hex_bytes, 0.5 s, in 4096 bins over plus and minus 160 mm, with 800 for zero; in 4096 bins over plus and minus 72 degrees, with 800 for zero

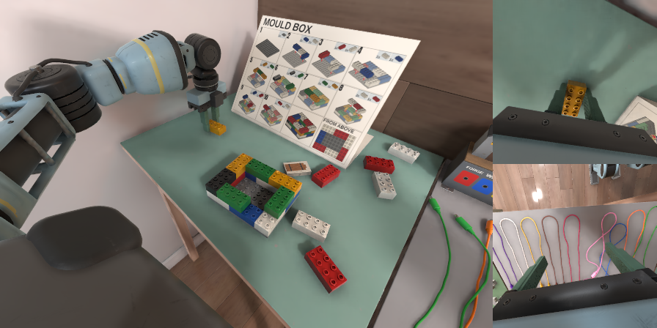R 465 223 -113, 1 100 -1, -82 1 57, 110. L -110 364 557, -1 100 0, 59 1 81, 31. Base. Head 35 44. Camera 379, 0 69 72, 100 0 0

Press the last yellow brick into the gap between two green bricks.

8008008008008008000007EB7EF666800800800FFB800800800800800
